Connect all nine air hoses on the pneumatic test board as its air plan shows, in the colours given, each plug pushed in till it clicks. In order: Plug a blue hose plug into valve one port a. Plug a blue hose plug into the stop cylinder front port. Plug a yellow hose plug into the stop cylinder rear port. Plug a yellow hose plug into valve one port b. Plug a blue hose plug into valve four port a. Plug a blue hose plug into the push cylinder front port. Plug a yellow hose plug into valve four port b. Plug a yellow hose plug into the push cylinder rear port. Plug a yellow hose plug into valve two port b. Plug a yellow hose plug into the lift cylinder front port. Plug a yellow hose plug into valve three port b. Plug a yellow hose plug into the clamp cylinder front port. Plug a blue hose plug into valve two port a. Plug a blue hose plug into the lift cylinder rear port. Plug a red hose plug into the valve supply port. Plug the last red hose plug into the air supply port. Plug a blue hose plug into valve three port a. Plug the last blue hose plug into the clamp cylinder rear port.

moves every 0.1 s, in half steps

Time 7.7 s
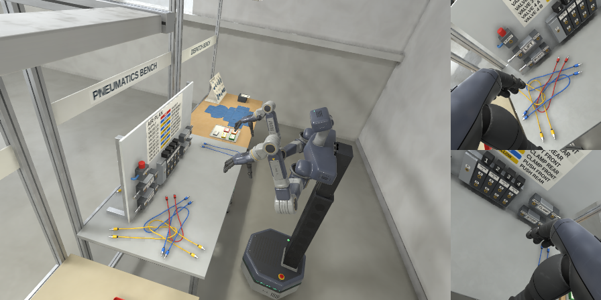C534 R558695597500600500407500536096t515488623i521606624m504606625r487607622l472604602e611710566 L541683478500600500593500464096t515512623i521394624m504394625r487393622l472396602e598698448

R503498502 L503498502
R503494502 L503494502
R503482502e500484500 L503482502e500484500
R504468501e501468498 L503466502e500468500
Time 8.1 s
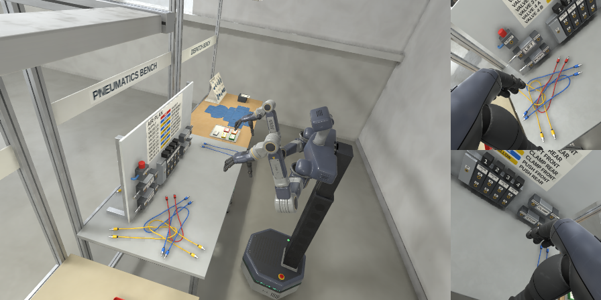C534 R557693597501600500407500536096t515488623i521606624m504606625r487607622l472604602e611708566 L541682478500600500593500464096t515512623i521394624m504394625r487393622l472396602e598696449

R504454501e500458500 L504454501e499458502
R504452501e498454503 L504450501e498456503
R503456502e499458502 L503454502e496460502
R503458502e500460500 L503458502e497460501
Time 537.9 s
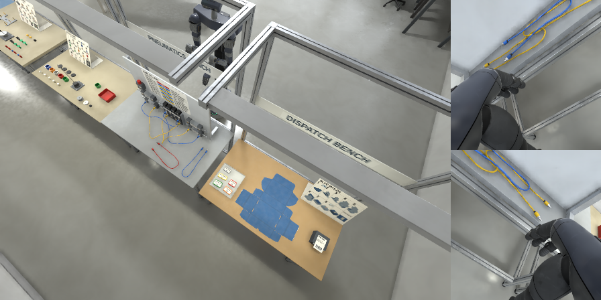C566 R404898673500600500447500415096t515489623i521604625m504603627r487595623l472588609e431898752 L462897637500600499553500585096t515512623i521394624m504394625r488393622l472396602e523897692

Rr501517498l500523495
Rl500509496
Rr500504499l501506497
B502501500
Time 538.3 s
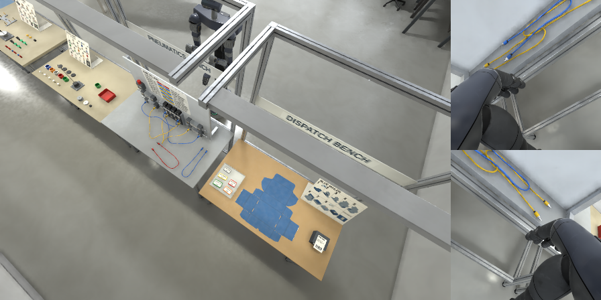C566 R404898673500600500447500415096t515488623i521603625m504606625r488606622l472602603e431898752 L462897637500600499553500585096t515512623i521394624m504394625r488393622l472396602e523897692

Rl500502499 B508506499
L500500500 B518513499
L501502494502500500500 B529521498
B538528497
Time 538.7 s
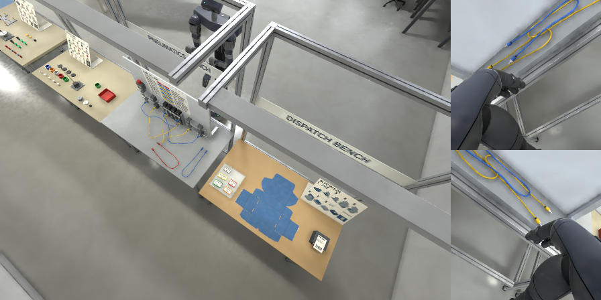C566 R404897666500600499447499415096t515488623i521603625m504606625r488607622l472604602e432898743 L461897630500600499553501585096t515512623i521394624m504394625r488393622l472396602e524897683

B544533496
B548535496
B550536497
B549536497
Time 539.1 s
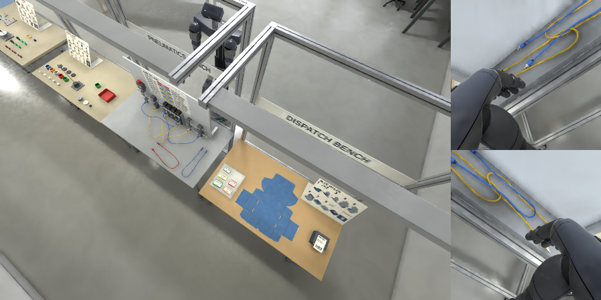C566 R406898636500600500446500416096t515488623i521603625m504606625r488607621l472604602e434898718 L462898599500600500554500584096t515512623i521394624m504394625r488393622l472396602e525897657

B546534496
B541529496
B533524498
B524517499
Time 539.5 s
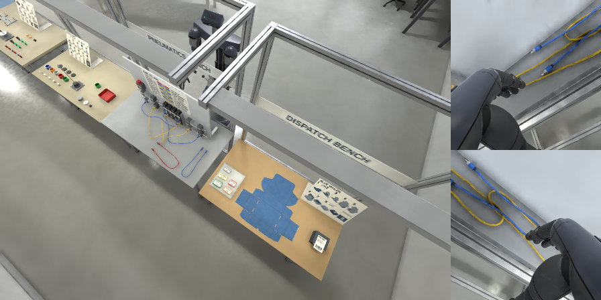C566 R406898616500600500445500417096t515488623i521603625m504606625r488607621l472604602e435898697 L463898578500600501555499583096t515512623i521394624m504394625r488393622l472396602e526897635

L500496510 B513510499
hold
hold
hold
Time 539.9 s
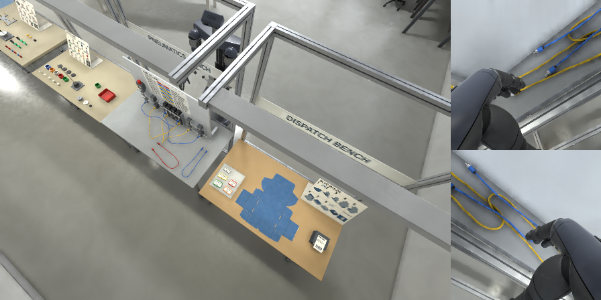C566 R407897615500600500445500417096t515488623i521603625m504606625r488607621l472604602e436897693 L463897578500600500555500583096t515512623i521394624m504394625r488393622l472396602e526897631

hold
hold
hold
hold
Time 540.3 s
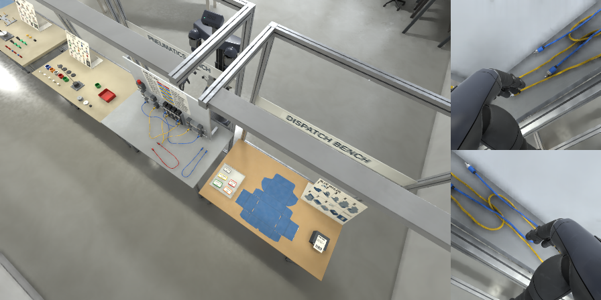C566 R406898614500600500445500417096t515488623i521603625m504606625r488607621l472604602e435898692 L462898576500600500555500583096t515512623i521394624m504394625r488393622l472396602e526897630

hold
hold
hold
hold
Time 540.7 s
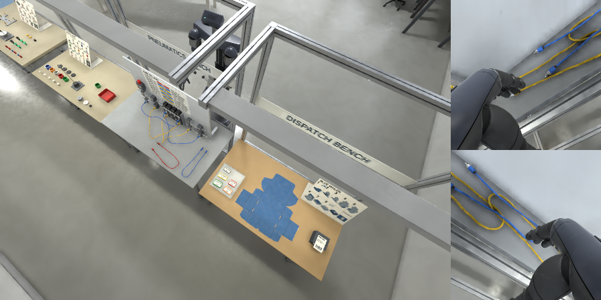C566 R406897614500600500445500417096t515488623i521603625m504606625r488607621l472604602e435898692 L463897577500600500555500583096t515512623i521394624m504394625r488393622l472396602e526897630

hold
hold
hold
hold
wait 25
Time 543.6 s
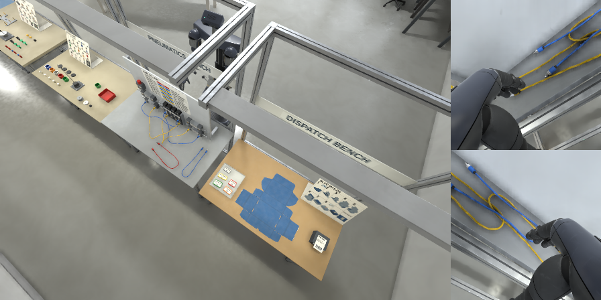C566 R406898614500600500445500417096t515488623i521604625m504606625r488607621l472604602e435898692 L463897577500600500555500583096t515512623i521394624m504394625r488393622l472396602e526897630

R476514473502500499500t500510502i500495501m500495500r500495500l500497502 L483522467503500497500t500489502i500509502m500505500r500505500l500503502
R450528444505500497500i500488501m500488500r500488500l500491505 L465546432507500496500i500514502m500512500r500512500l500509505
R439534431505500497500m500488500r500488500 L460556414509500496500i500508501r500512500
R439534431505500497500t500504500m500495500r500495500l500496502 L460556414509500496500t500495500i500503500m500504500r500505500l500508504
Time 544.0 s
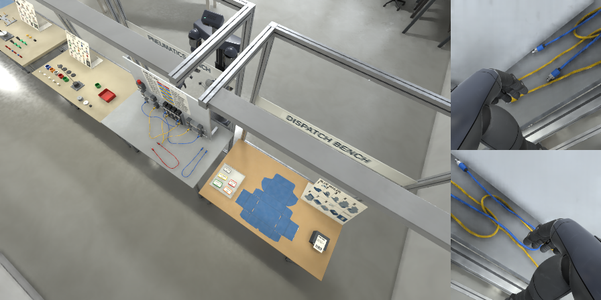C566 R398903605502600503445503417082t515497625i521593627m504596625r488596622l472597606e431897683 L457906565503600505555494583082t515502625i521406626m504404625r488404622l472403606e523897620

R442532434505500497500t500503500i500500499m500496500r500496500l500497501 L459554418508500494500t500496500i500502500m500504500r500504500
R444530437505500497500i500500499 L460550422508502494500i500502500m500501500
R442532436505502497500t500499500i500501500m500499500 L459542426510500494500m500503500
R442534436505502497500t500505500i500497500m500499500 L460534437512500495500t500496500m500501500
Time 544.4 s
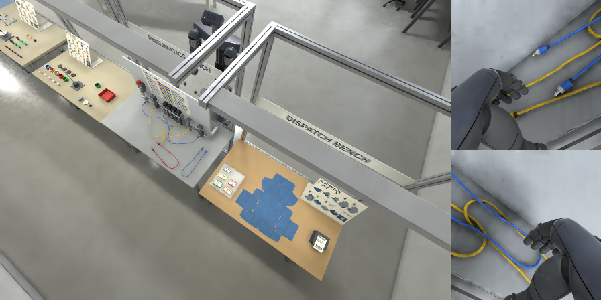C566 R383911588506599509445510417078t515499625i521593625m504593625r488593622l472594607e422894670 L447918546510599514555483582076t515498625i521407626m504407626r488408622l472407608e518892603

R442534434505500497500t500502500i500499500m500499500 L475518461507500498500t500491500i500503500m500502500
R444532435505500497500i500498500 L491504487t500499500i500499500m500501500
R451528438507500496500t500507500i500496500m500497500 Lt500503500i500501500
R460524447508500494500t500500499i500501500m500499500l501498501
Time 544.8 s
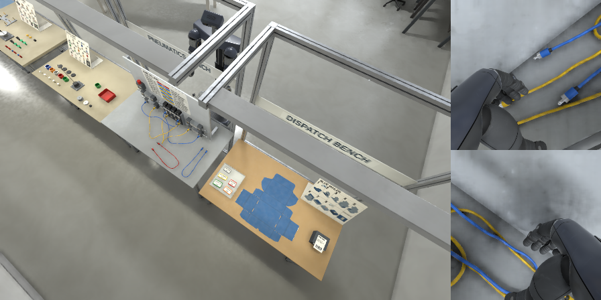C566 R372918574510598515445518418070t515505625i521589626m504591625r488592622l472594607e414887657 L444919543510598516555481582073t515496625i521408626m504408626r488408622l472407608e515889598

R477514468505500497500
R492504490t500496500m500501500l501499501
Rt500498500l500501500
Rm500503500
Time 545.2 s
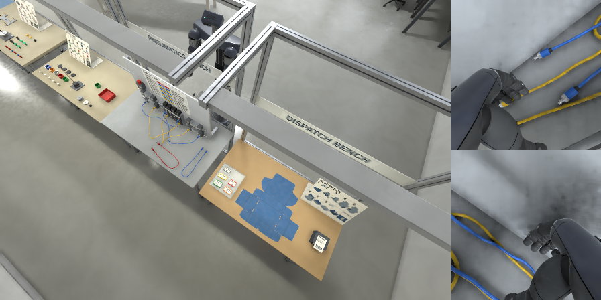C566 R370920571511598516446519418073t515502624i521591625m504590626r488592622l473593608e411883653 L444919543510598516555481582074t515498625i521408626m504408626r488408622l472407608e515889598

R500502500 L501504502
R500528500 L502530500
R502556500m500503499 L500556500
R502564500 L500562500
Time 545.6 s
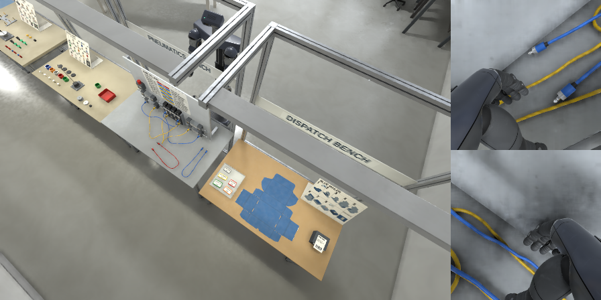C566 R370928571511598516445519418074t515502624i521591625m504591625r488592622l472594608e412884654 L444928543510598516555481581074t515498625i521408626m504408626r488408622l472407608e516890600

R500556500m500503499 L500554502
R500540500 L501540502
R500528500 L501528502
R500514500m500504500 L500514500
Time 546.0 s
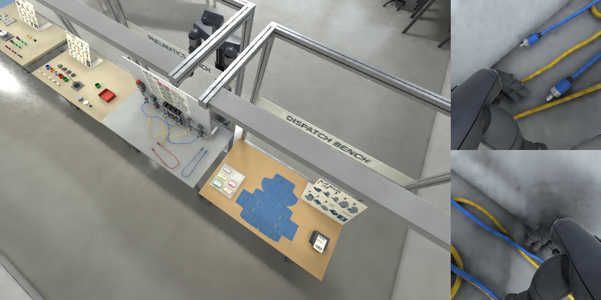C566 R370935571510598515445518418073t515502624i521591625m504590625r488592622l472594608e413885655 L444935543510598515555482582074t515498625i521409626m504409625r488408622l472407608e516891602

hold
hold
R500502500m500505500 L501504502i500499499
R501500502i501502500 L503502505i500498499
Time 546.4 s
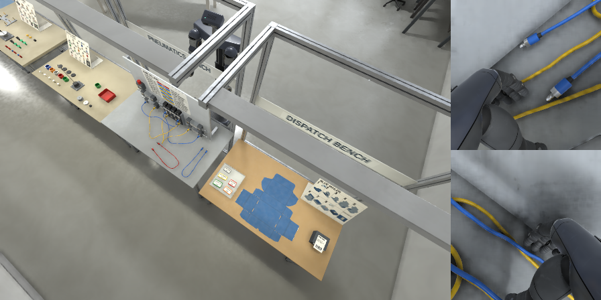C566 R370935571510598515445518418074t515502624i521591625m504591625r488592622l472594608e413885655 L444935543510598515555482582074t515498625i521409625m504409625r488408622l472407608e516891602

R509500513 L511502515
R516500527 L518502527
R524502537 L521506532495500503500
R527502542i500499500 L520510528485500509500i500501501
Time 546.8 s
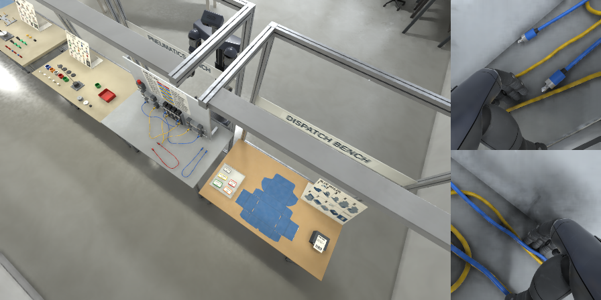C566 R373935576510598515445518418077t515502624i522593625m504596625r488592622l472594608e415888659 L447935547507599511555487582075t515498625i521408625m504407625r488408622l472407608e519894608

R529502542m500498500 L514514520478500513500
R527502540 L509516513475500517500
R525502539m500497500 L506516510473500518500
R525502539m500497501 L506516508473500518500
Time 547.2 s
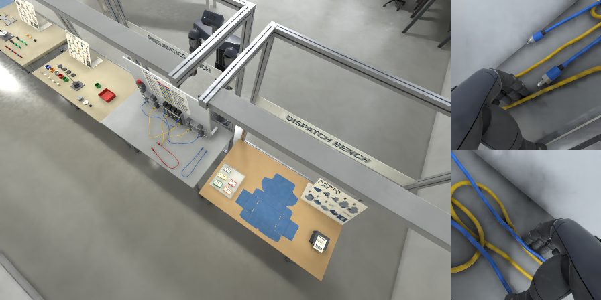C566 R378935584510598515445518418076t515502624i522592625m504594625r488592622l472594608e420892667 L448938548494599491556511582075t515498625i521409626m504407625r488408622l472407608e524897624

R525500539i499499500m500497501 L504510507483500512500m501502501
R524502537500500500500m500497501
R519506530493500504500 Lm501503500
R515510522485500511500
